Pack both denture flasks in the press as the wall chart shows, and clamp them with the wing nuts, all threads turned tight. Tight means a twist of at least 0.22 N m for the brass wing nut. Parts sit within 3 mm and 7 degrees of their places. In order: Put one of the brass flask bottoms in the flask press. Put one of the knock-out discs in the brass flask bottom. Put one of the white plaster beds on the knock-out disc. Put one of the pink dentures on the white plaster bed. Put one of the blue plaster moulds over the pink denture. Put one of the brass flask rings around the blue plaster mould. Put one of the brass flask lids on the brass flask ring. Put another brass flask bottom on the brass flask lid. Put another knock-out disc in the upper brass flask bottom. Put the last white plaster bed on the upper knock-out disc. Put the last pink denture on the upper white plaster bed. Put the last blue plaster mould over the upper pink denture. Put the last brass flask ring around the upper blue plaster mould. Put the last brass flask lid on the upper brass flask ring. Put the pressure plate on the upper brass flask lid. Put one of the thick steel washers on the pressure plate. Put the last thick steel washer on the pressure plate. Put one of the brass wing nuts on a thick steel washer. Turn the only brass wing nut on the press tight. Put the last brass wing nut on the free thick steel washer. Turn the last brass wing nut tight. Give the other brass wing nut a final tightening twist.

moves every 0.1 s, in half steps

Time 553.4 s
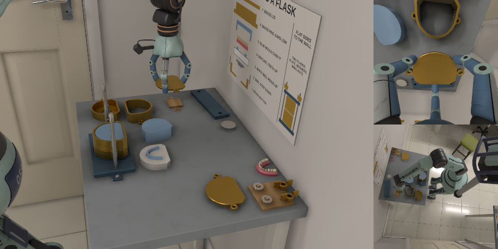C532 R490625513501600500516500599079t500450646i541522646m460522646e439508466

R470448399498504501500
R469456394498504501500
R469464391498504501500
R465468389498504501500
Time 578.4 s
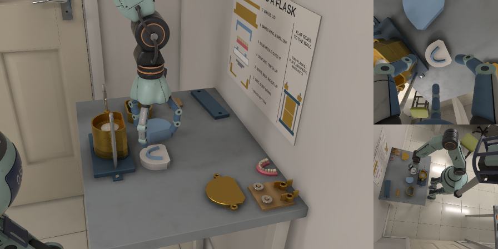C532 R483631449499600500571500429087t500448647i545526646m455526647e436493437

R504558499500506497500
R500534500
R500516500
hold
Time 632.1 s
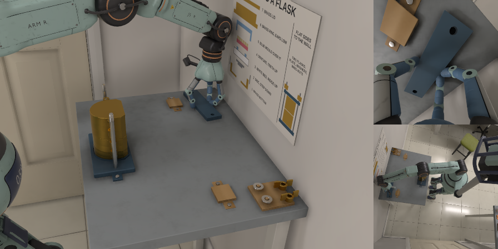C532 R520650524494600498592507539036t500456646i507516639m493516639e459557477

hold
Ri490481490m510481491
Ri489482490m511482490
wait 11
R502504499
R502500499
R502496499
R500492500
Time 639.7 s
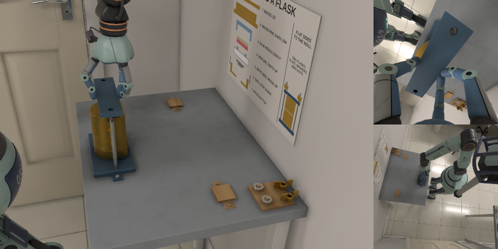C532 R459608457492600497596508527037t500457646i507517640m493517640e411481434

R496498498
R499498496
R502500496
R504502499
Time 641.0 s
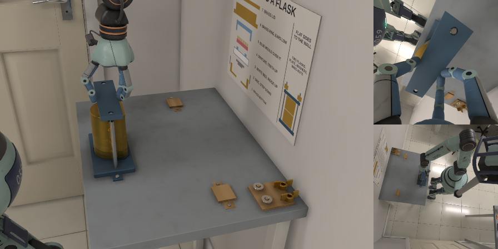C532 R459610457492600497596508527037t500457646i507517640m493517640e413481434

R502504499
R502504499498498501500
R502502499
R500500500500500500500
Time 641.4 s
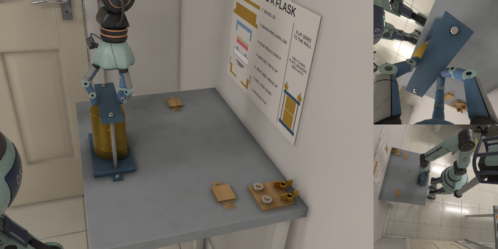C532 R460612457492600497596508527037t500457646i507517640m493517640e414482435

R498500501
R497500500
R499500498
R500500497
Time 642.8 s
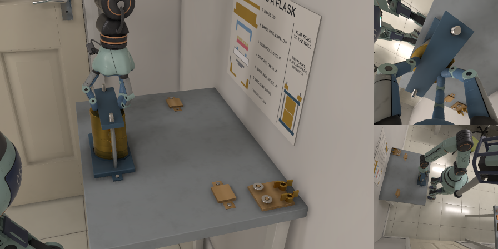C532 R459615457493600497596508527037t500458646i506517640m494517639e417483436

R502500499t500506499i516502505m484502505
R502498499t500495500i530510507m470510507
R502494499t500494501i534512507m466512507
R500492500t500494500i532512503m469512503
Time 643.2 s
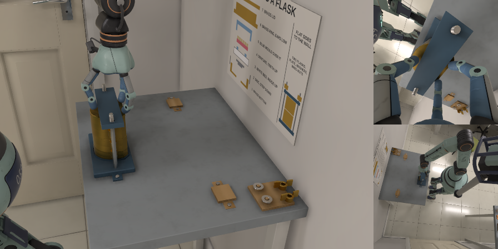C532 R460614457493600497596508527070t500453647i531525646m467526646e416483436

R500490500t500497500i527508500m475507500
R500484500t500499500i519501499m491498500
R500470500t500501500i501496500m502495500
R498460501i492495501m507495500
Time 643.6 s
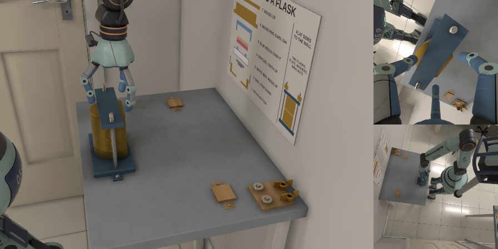C532 R460609457493600497596508527089t500451647i550527646m454526646e413482434

R498462501i490496501
R500468500m503499500
R502480499
R500488500
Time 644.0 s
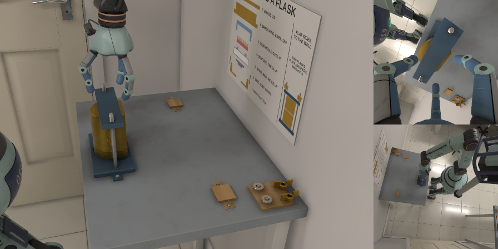C532 R459603457493600497596508527081t500452646i542524647m458524646e408480432

hold
hold
hold
R519508492499500498500t500512500i490494500m510494500
R542514482
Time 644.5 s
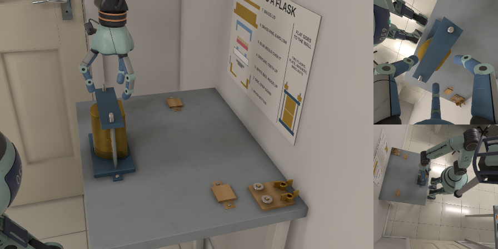C532 R461603456493600496596508527076t500454647i540523647m460523646e409480432

R564522474502500499500t500512500i489494500m510494500
R583530467t500512500i489494500m510494500
R594534463500500497500t500504500i496498500m504498500
R597534461499500496500t500508498i489494497m510494497
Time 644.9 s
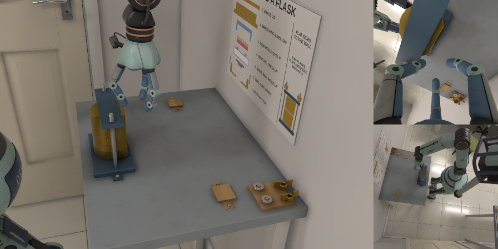C532 R478609449493600497596507527047t500469647i528516647m472516646e422485434

R598534460501500494500t500503500i496498500m503498500
R598534460m503498500
R598534460t500506499i493496498m507496499
R600536458499500496500t500517494i479488490m520488491
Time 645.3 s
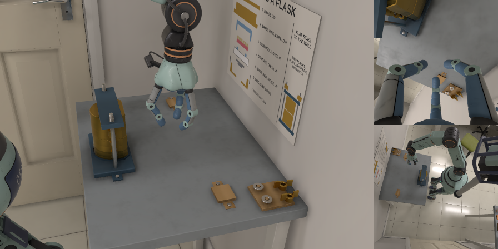C532 R499617440495600498596505527036t500474646i522513646m477513646e439495433

R600536458501500494500t500499500i501501500m499500501
R601536460
R600536461502500496500i512507505
R600538458501500494500
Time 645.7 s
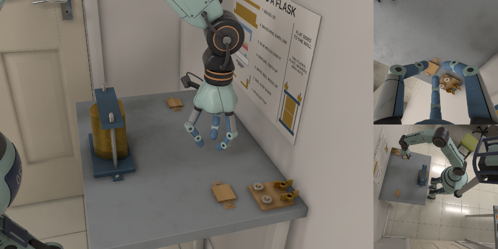C532 R521625432497600499596503527035t500474646i521513646m478512646e454509429

R598538460
R594538463
R585538468502500496500
R566534473
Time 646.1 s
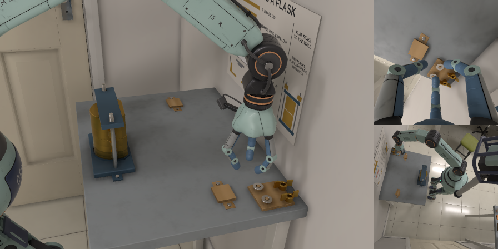C532 R541633423499600500596501527038t500473646i523514646m476513646e466526425

R539530484
R516524495
R504512499
hold
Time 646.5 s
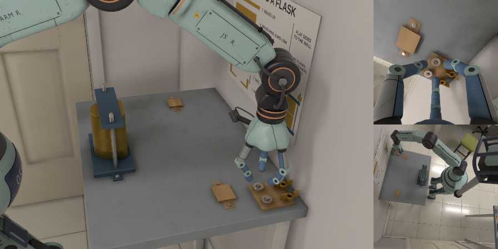C532 R546638421500600500596500527038t500473646i523514646m476513646e470534424

R500500500499500498500
hold
hold
hold
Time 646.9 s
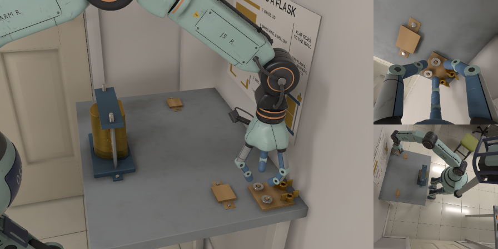C532 R546638421500600499596500527038t500473646i523514646m476513646e470534424

R501508502t500504500i496498500m504498500
R500518503
R500526503t500504500i496498500m504498500
R501528502t500504500i496497500m504498500
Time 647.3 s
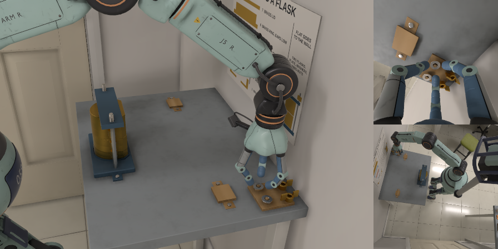C532 R546642421500600499596500527030t500477646i519512646m480511647e471536424

R500520500t500504500i496498500m504498500
R500508500t500504500i496497500m504498500
R500504500t500504500i496498500m504498500
Rt500504500i496498500m504498500
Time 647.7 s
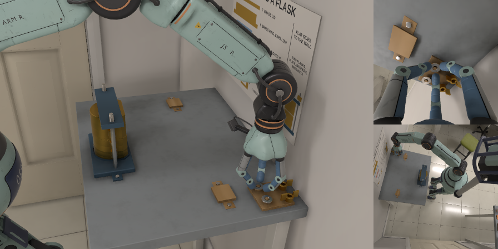C532 R546645421500600499596500527019t500482646i515509647m485509647e471537424

Rt500504500i496498500m504497500
Rt500504500i496497500m504497500
Rt500499500i500499500m505497500
Rt500501499i497498498m504498498
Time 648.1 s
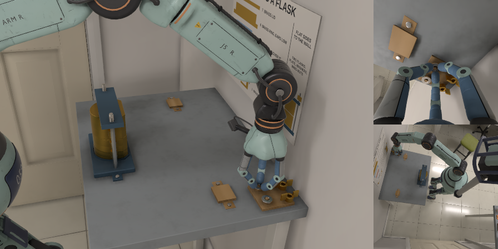C532 R547644421500600499596500527012t500485646i512507647m489506647e471537424

Rt500506498i492495496m508496496
R500502500501500502500t500508497i490495495m508496495
Ri490495495m509496495
Rt500507497i489494494m510495494
hold
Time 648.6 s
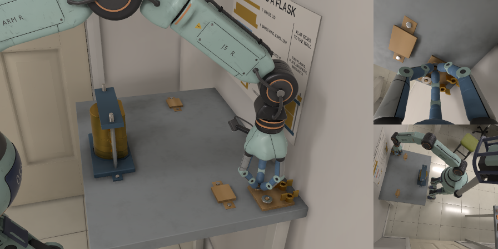C532 R547644421500600500596500527009t500487646i511506646m490505646e471538424

R500498500
R500490500
R498472501
R491454502
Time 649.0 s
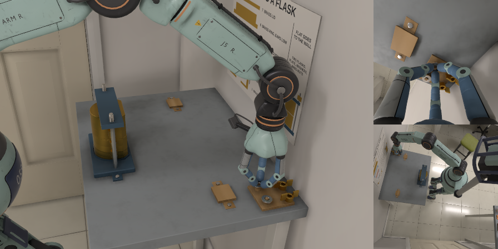C532 R546642422500600500596500527009t500487646i511506646m489505646e471536424

R473436504
R449426510
R427428515
R410438516
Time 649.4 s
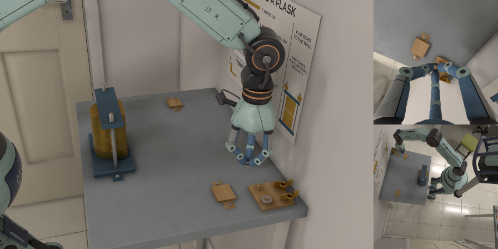C532 R536627424500600500596500527009t500487646i511506646m489505646e462518425

R401446518
R395452520
R394458521
R394462521
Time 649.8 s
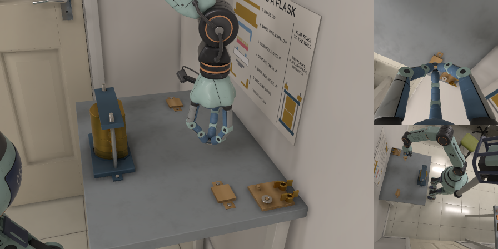C532 R517617427501600500596499527009t500487646i511506646m489505646e445500427

R393464519
R393466519
R391466521
R394468521
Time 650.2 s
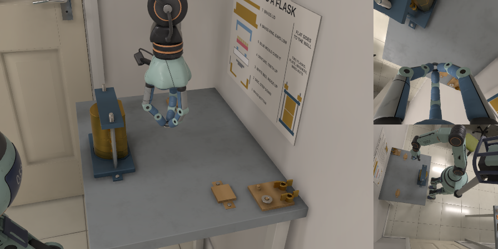C532 R491608432501600500596499527009t500487646i511506646m489505646e426487429

R391468521
R394472518
R406478517
R423488516
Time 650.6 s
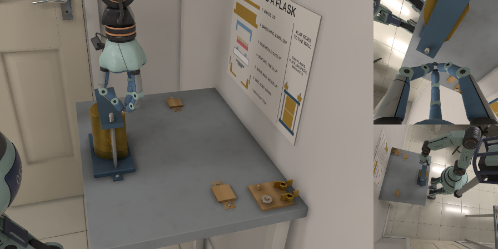C532 R468602436501600500596499527009t500487646i511506646m489505646e406479428

R452502510
R478512505
R496510501
hold
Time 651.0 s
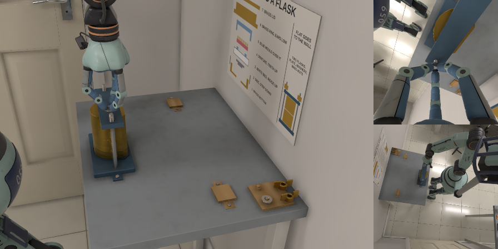C532 R462604437500600500596500527009t500487646i511506646m489505646e402478427

hold
hold
hold
hold
R503502500
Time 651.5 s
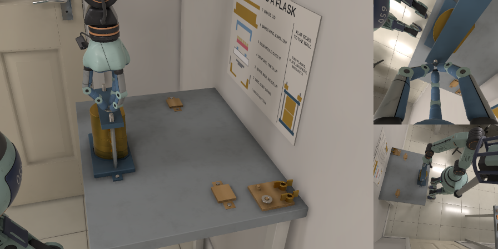C532 R462604437500600500596500527009t500487646i511506646m489505646e402478427

R504506502
R503508500502500499500
R500508500
R500508500
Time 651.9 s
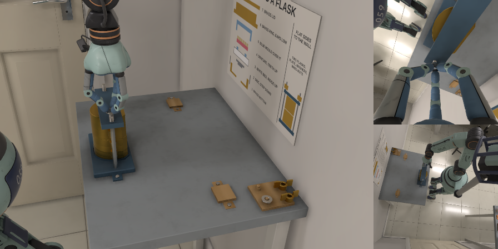C532 R462605438500600501596500527009t500487646i511506646m489505646e404478428

R500506500
R501504502
R501504502
R500504500
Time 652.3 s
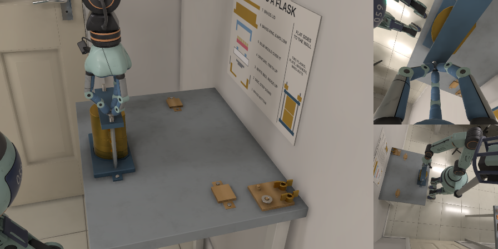C532 R462606438500600501596500527009t500487646i511506646m489505646e405479428

R498504501
R497506500
R500500500
hold
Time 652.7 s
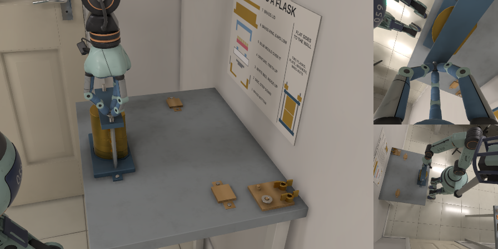C532 R462607438500600501596500527009t500486646i511506646m489505646e405479428

hold
R500500500
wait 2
R499494498
R499488498
R500484500
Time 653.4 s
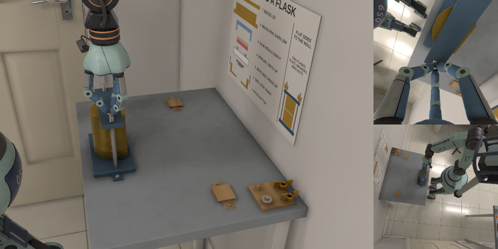C532 R462605437500600501596500527009t500487646i511506646m489505646e404478428

R500482500
R500488500
hold
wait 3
R500502500
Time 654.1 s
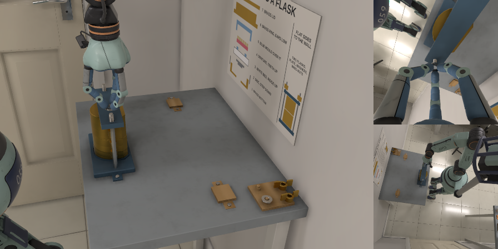C532 R462603437500600501596500527009t500487646i511506646m489505646e401478427

R501508502498498501500
R501510502
R501510502
R500510500
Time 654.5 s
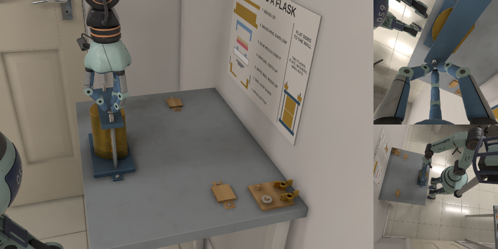C532 R462605438500600500596500528009t500487646i511506646m489505646e404478428

R500508497
R502506499
R501504502
R501504502
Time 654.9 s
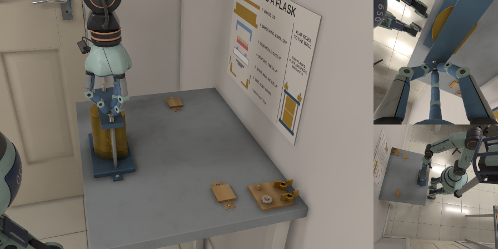C532 R462606438500600500596500528009t500487646i511506646m489505646e405479428

R498504501
R497504503
R497504500
R500500500
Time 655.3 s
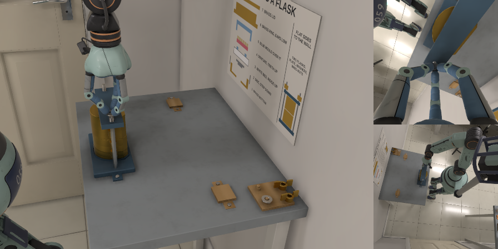C532 R462607438500600500596500528009t500487646i511506646m489505646e405479428

R500500500
hold
hold
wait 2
R499494498
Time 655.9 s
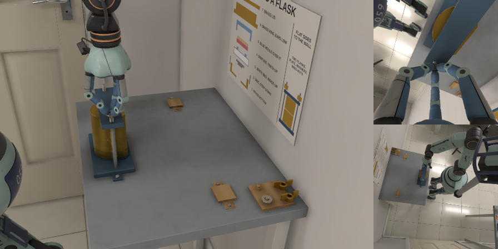C532 R462607438500600500596500528009t500486646i510506646m489505646e405479428

R499488498
R499482498
R500482500
R500488500
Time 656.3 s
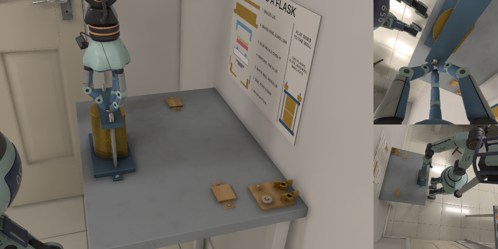C532 R462603437500600500596500528009t500486646i510506646m489505646e402478427

hold
hold
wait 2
R500502500
R503508500499502498500
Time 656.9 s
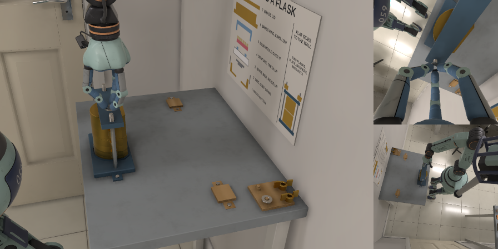C532 R462603437500600500596500528009t500486646i510506646m489505646e402478427

R504510502
R503510503
R501510502
R500508500
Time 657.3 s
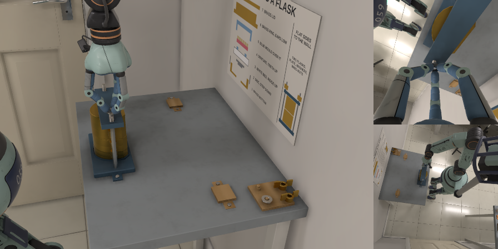C532 R462605438500600499596500527009t500486646i510506646m489505646e404479428

R500506497
R502504499
R503504503
R501504504
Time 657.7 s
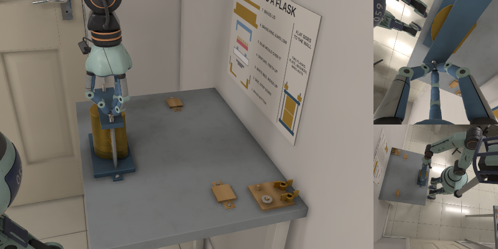C532 R463606438500600499596500527009t500486646i510506646m489505646e405479428

R495504504
R500500500
hold
R502500499
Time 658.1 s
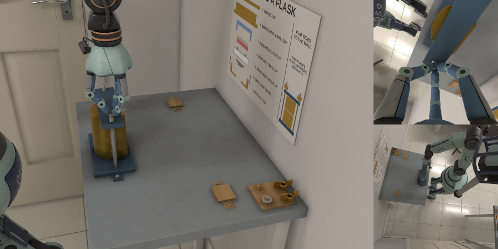C532 R463606438500600499596500527009t500487646i510506646m489505646e405479428

hold
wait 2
R500494500
R500488500
R500484500
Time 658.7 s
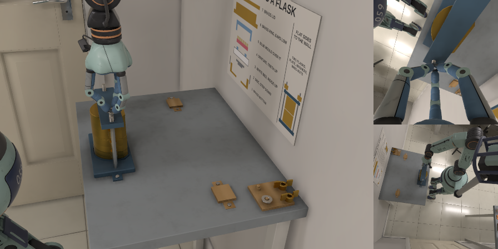C532 R463605438500600499596500527009t500487646i510506646m489505646e404479428

R500486500
R500492500
hold
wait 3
R499502498
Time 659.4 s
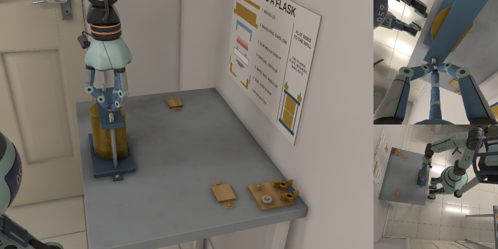C532 R463603438500600499596500527009t500487646i510506646m489505646e402478427

R497506500
R496508498501500502500
R496510498
R499510498
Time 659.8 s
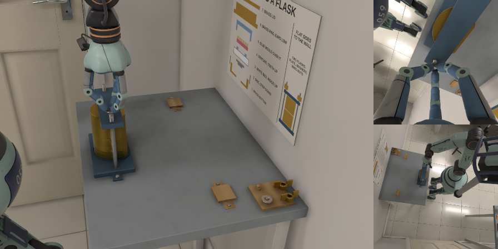C532 R462605437500600500596500527009t500487646i510506646m489505646e403478428

R500508500
R500506500
R500504500
R501504502
